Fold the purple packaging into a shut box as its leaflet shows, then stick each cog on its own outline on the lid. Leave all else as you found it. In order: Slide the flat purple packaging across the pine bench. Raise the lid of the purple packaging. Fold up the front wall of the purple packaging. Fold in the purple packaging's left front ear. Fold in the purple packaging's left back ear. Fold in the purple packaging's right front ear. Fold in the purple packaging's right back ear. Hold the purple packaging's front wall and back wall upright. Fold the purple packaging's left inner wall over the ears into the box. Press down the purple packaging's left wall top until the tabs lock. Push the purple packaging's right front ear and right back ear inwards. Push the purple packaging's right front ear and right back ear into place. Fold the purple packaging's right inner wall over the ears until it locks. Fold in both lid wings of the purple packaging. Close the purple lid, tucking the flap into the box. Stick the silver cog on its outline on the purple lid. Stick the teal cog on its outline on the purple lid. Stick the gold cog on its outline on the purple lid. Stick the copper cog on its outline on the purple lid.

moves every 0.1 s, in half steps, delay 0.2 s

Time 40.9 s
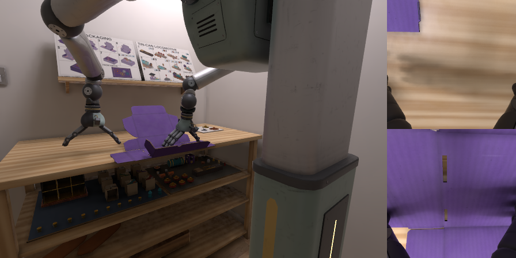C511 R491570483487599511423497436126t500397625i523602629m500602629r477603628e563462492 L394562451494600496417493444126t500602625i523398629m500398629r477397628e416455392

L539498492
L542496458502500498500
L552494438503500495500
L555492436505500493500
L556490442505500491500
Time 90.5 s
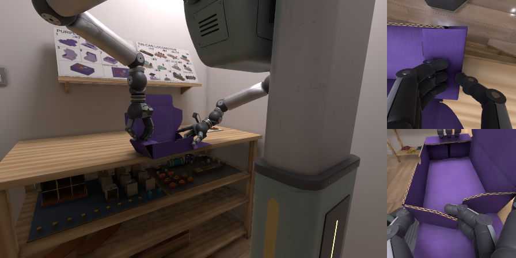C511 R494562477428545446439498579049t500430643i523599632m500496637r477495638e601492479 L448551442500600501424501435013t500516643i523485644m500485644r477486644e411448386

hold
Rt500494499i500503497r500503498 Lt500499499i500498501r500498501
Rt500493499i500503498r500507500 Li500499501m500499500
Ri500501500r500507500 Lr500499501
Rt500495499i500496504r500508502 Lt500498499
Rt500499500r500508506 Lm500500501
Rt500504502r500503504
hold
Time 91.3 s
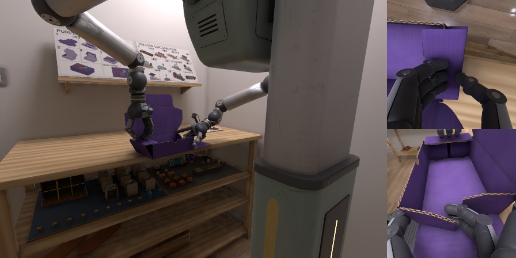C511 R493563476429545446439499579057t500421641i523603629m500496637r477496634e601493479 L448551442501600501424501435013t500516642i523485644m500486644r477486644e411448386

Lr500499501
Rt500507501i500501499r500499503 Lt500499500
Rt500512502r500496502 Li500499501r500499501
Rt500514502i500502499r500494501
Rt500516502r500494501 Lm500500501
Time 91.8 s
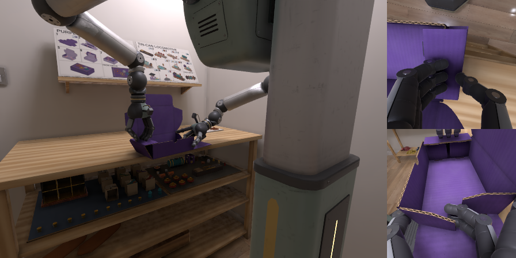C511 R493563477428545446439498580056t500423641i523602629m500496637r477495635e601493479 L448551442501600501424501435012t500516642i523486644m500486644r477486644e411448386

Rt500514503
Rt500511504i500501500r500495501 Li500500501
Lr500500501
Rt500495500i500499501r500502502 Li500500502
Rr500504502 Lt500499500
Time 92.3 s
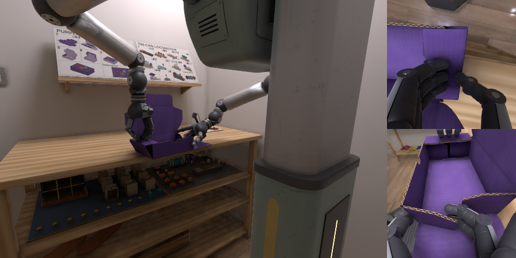C511 R493563477429545446439498579050t500428642i523604628m500496637r477495637e601492479 L448551442501600501424501435012t500516642i523486644m500486644r477487644e411448386

Rt500495500r500506502
Rt500496500r500507504 Li500499501r500499501
Rt500497500r500508506
Rt500496499i500501499r500506505
Rt500494498i500502498r500505505 Lm500499500
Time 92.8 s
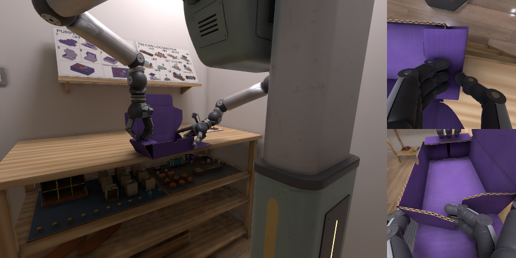C511 R493563477429545446439498579058t500420641i523603629m500496637r477495635e601492479 L448551442501600501424501435011t500516643i523487644m500487644r477487644e411448386

Lm500499500
Rt500501500i500500501r500501504 Lt500498499m500499500
Rt500502500i500499501r500501503 Lm500499500
Rr500501503 Lm500500501
Rt500501500r500502504 Lm500500501
Rr500503504 Lm500501500r500499501
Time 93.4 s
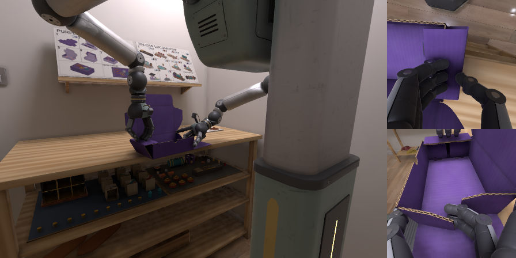C511 R493563477429545446439498579062t500417639i523602630m500496637r477494635e601492479 L448551442501600501424501435012t500516643i523486644m500487644r477487644e411448386

Rr500504505 L495514493500500500500t500499499i500498501m500499500r500498501
Rr500505505 L486504488507500491500t500505500i500491502m500492501r500490502
Rr500507506 L479494481514500482500t500509501i500488503m500489502r500487503
Rt500498499r500508506 L483494482523500475500t500509502i500487503m500491502r500486503
Rt500496499r500509507 L490500489528500468500t500507502i500494501r500489502e465514394
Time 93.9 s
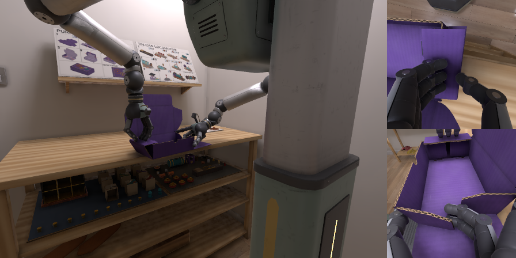C511 R493563477429545446439499579061t500417639i523603629m500496637r477493635e601492479 L447550441505600505424507435017t500517642i523482645m500483645r477482645e409449382

Rt500496499r500511507 L495508493531500463500i500499500r500498500
Rr500511507 L495512497533500461500t500502501i500502499r500503499
Rt500499500r500512507 L498516498535500459500
Rt500501501i500498502r500511507 L500516502535498461500
L507510507526498472500
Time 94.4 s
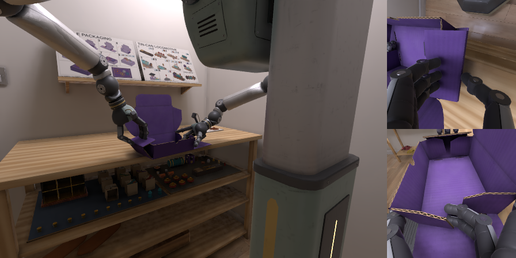C511 R493563477429545446439499579067t500411637i523603629m500496637r477495635e601492479 L445551439536588530433547442032t500525644i523475647m500476646r477474647e401454355

L514504512514500486500
L523498519502500498500
L528494524493500507500
L527494522482500519500
L523498519476500530500e506476582
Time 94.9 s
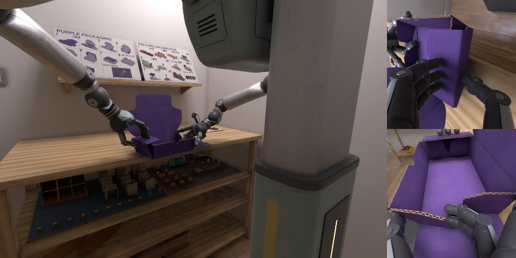C511 R493563477429545446439499579067t500411637i523603628m500496637r477495635e601492479 L448553442549576543442565450032t500526645i523475646m500476646r477475646e401461346

L518506514471502536500e512470601
L511512508467500537500
L507520507469500535500
L505524505474500530500
L502530502481500523500
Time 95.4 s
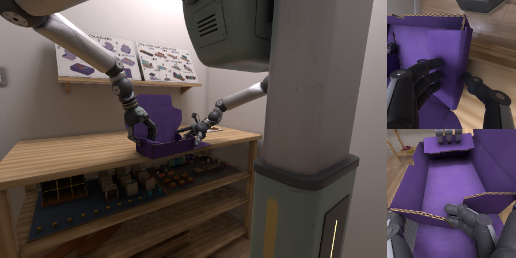C511 R493563477429545446439499579067t500411637i523603628m500496637r477495635e601492479 L453554446525594521429533438033t500526645i523475646m500476646r477475646e404455367

L500534498488500516500t500500501m500500501
L497540494t500497499m500501500
L495544493495500505500t500493498i500504500m500504500r500504500
Rt500509502i500498502r500500503 L495540491
Rt500506500r500498502
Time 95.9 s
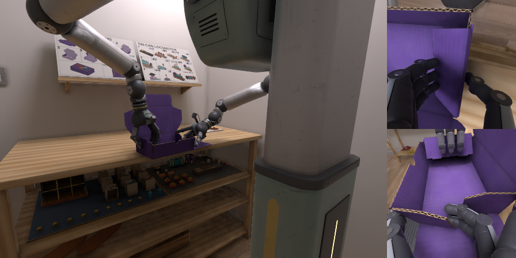C511 R493563477429545446439499579067t500412637i523604628m500496637r477496636e601492479 L454558448512599512425517436041t500530645i523471646m500471646r477472646e410455383

Ri500496503r500496501
Rt500505500i500496504r500496501
Rt500526507i500495504r500497502
Rt500534509i500490507
Rt500533508r500499503
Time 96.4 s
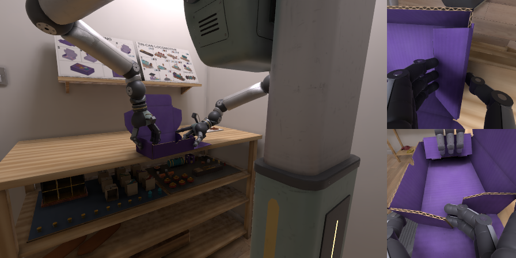C511 R493563477429545446439498579062t500416637i523602630m500496637r477494635e600492479 L454559448513598512425518436041t500530645i523470646m500471647r477471646e410456383

Rt500528507i500491507r500500503
Rt500524507
Rt500519507r500497501
Rt500514507r500495500
hold
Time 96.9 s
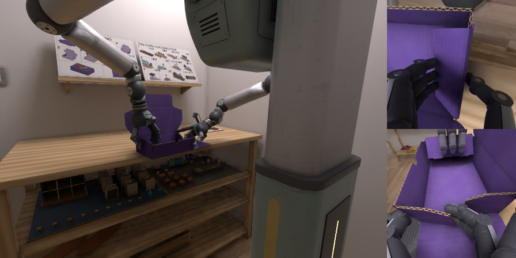C511 R494562477429545446439498579053t500425640i523601630m500496637r477498638e601492479 L454559448512598512425517436041t500530645i523471646m500471647r477471646e410456383

hold
L494536489
hold
hold
L498522486493498505500
L499510482492496503500
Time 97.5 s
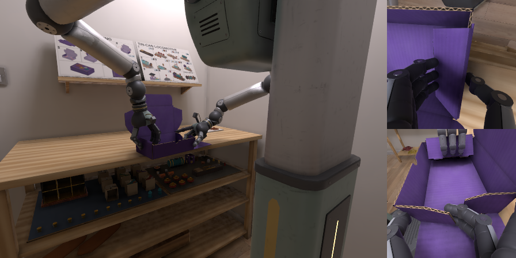C511 R494562477429544445438498579055t500423641i523601631m500496637r477497639e601492479 L454559448512598512425518436041t500530645i523470646m500471647r477471646e410456382

L501498482498498498500
L499486482505500493500
L495478482514500482500e473492441
L492476487522500473500t500493499
Rt500513502r500503499 L491480491526500470500t500494499i500503499m500503499r500502499
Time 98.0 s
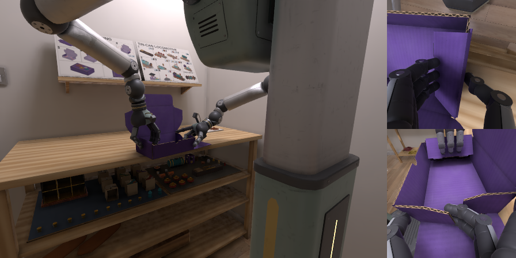C511 R494562477429544445438498579054t500424642i523599632m500496637r477495638e601492479 L454557446515598514427520435036t500528645i523474647m500474647r477474647e408455378

Rt500517503r500505499 L493488493524500472500t500493498i500503499m500503499r500503499
Rt500520504r500505499 L495494497516500484500t500503501i500499500m500498500r500498500
Rt500520505 L498498500t500504501
Rr500501502 Lt500505502r500497501
Rt500515505r500497502 Lt500504501
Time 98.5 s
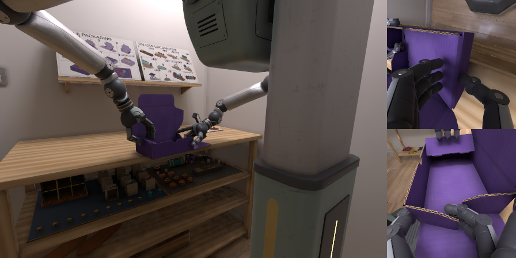C511 R494563476429544445438499579046t500432643i523599632m500496637r477498636e601492479 L452552443536588532434548442027t500522644i523478646m500478646r477478646e402457357

Li500499501
R500500498500500500500 L500500498t500501500
R500500498
Lt500499500
Rt500491495r500499501
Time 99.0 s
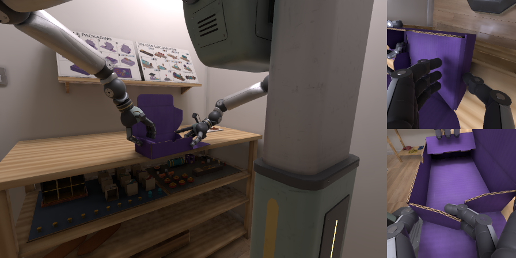C511 R494563477430545445438500579041t500437647i523599632m500496637r477497637e601492479 L453552444536588532435548442035t500528645i523475647m500476646r477475647e402457357

Rt500485493 Lt500498500
Rt500484492r500499501
Rt500484492 L502500500t500497499
Rt500491496m500502501r500501502 Lt500496499
Rt500504502r500503502
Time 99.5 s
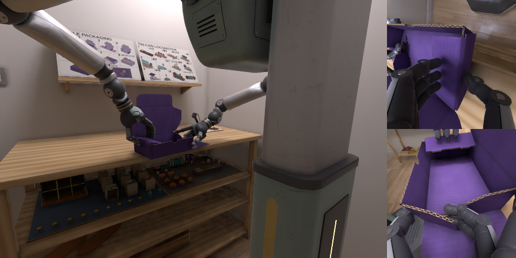C511 R493563477429545445439499579050t500428642i523598633m500495637r477495637e601492479 L452552444536588532435548442035t500529646i523475647m500476646r477475647e402457357

hold
R501504494 Lt500496499
R501508494
R503514493502500500500t500513505m500499500r500502500 Lt500496499
R503518493t500518507r500503500 Lt500496499
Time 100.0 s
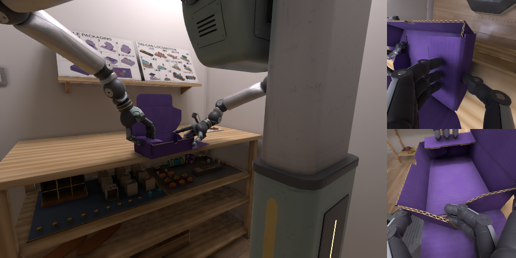C511 R493563477429545445439499579053t500426641i523598633m500496638r477495637e601492479 L452552444536588532435548442034t500527645i523475647m500476646r477475647e402457357

R505520493t500516507r500505502
Rt500514506r500506503 Lt500496499
Rt500510505r500507506
Rt500504502m500501500r500506505 Lt500495499
R503520495
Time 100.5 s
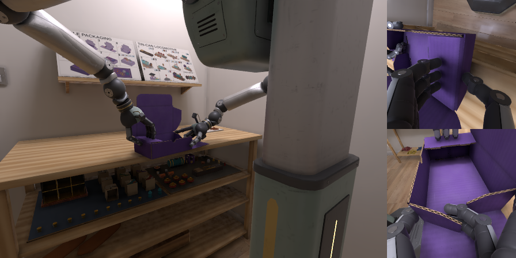C511 R493563477429544446439499579041t500437647i523599632m500495638r477495636e601492479 L452552444536588532435548442034t500527645i523475647m500475646r477475647e402457357

hold
L501502504495500507500
L497510508481498521500
L498518512472496530500
L499524510472496530500
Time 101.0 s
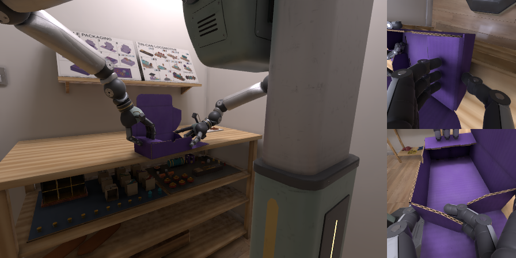C511 R493563477429545446439499579041t500437648i523599632m500495637r477496636e601492479 L452552444534589531434546441033t500526645i523475647m500475646r477475647e402457359

L501526506477498525500t500498500
L503530504484500518500t500499500
L500530502490500512500i500500499
L500530500t500499500
L500522498
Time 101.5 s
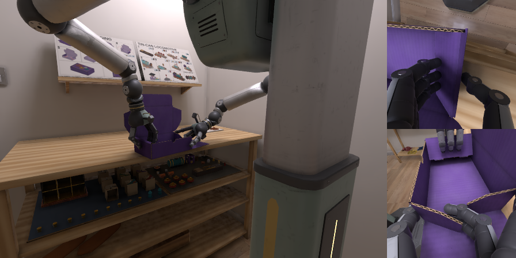C511 R493563477429544446439499579041t500436648i523599632m500495637r477496636e601492479 L452559445512599512428517433031t500524645i523475647m500475646r477475647e409456380

L500512498t500499500i500501500
Lt500501500r500501500
Lm500501501
hold
Li500499500m500502500r500503500
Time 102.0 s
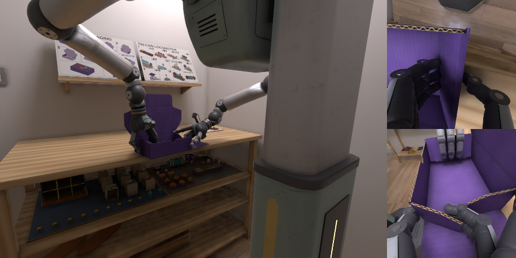C511 R493563477429544446439499579041t500436648i523599632m500495637r477496636e601492479 L452563445510599510428514433033t500525645i523476646m500475647r477476647e411458383

L498502498m500506499r500505500
L495502497t500497499i500501500m500503499r500502499
L493502497t500486496i500507499m500508498r500506498
L493502497t500476490i500513496m500512496r500511496
L495502497t500474488i500514495m500514495r500514495
L498500498t500477489i500512496m500514495r500513496
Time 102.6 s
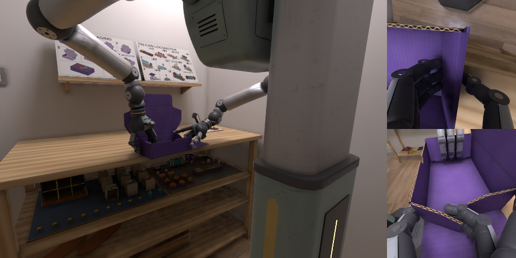C511 R493563477429544446439499579041t500436648i523599632m500495637r477496636e601492479 L451564445510599509428514433023t500520643i523479646m500480646r477480646e410458382

L500500502502502500500t500482492i500509498m500511497r500510497
L501500504
Lt500484493i500507498r500508498
L500500502498500502500t500483493i500508498m500510497r500509498e503492510
L500500502493500507500t500483492
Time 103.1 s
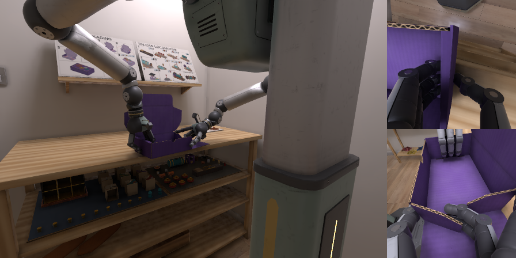C511 R493563477429544446439499579042t500436647i523599632m500496637r477496636e601492479 L449565444510599510427514433004t500510640i523488643m500489644r477489643e410459381

L502498502490500512500t500482491i500510497m500511496r500510496
L502500502488500514500m500512496r500511496
L500502502486500514500t500481491
L500506500486500514500
L500512500488500514500
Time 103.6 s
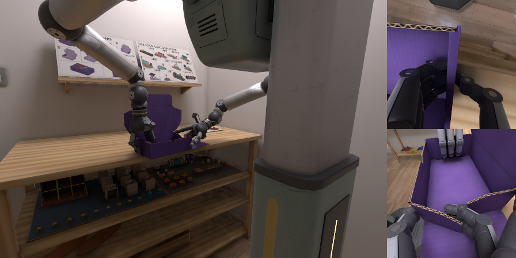C511 R493563477429545446439499579042t500436647i523599632m500496637r477496636e601492479 L450565444501600502426502432004t500511642i523489644m500489645r477489644e413457388

L498516500488500514500t500480489i500510496
Rt500497495r500501502 L498518498490500512500
Rt500497494r500501503 Lt500478488i500509497
Rt500497493 L495518497496500503500
Rt500497497
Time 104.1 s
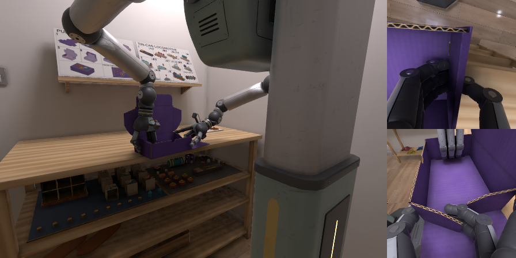C511 R493563477428544446439499579043t500436646i523599632m500496637r477495636e601492479 L450565444490599492427487433004t500511643i523490643m500490644r477490644e421457398

Rt500500501r500504505
Rt500502503r500506505
hold
Ri500507494r500504502
Ri500512489r500507503
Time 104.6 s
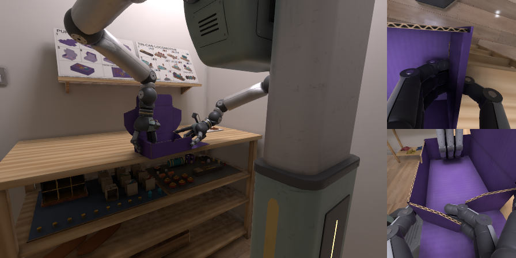C511 R493563477428544446440498580044t500434643i523598633m500496637r477494636e601492479 L450565444490599491427486433004t500511643i523490643m500490644r477490644e422457399

Ri500511489r500508504
Ri500504496r500509506
Ri500497503r500509506
Ri500498502r500508506
Ri500499501r500506505
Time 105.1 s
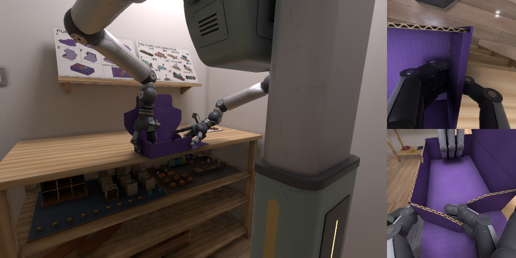C511 R493563477429545446439498579043t500436645i523606626m500496637r477496636e601492479 L450565444490599491427486433004t500511643i523490643m500490644r477490644e422457399

Rr500505505
Rr500503504
Ri500500499r500502504
Rr500501503
hold
Ri500506495r500502504
Rr500503504
Rt500499501r500505505 L495516497t500482491i500506499m500508498r500507498
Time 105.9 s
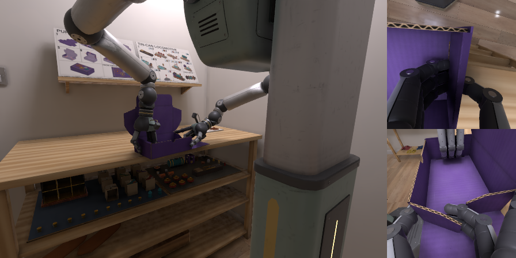C511 R493563477429545446439498579043t500436645i523601631m500496637r477494636e601492479 L450565444490599491427486433004t500511643i523490643m500490644r477490644e422457399

Rt500498500i500503497r500507505 L494512499500502500500t500488495i500503500m500505499r500504500
Rt500500501i500499500r500508506 L494508501t500492497i500501501m500502500r500501500
Rt500501500i500499501r500510506 L494506501t500495498i500500501m500501500
Rr500511507 L496506501t500497499m500501500r500500501
Rr500512507 Lt500498500i500501500m500501500
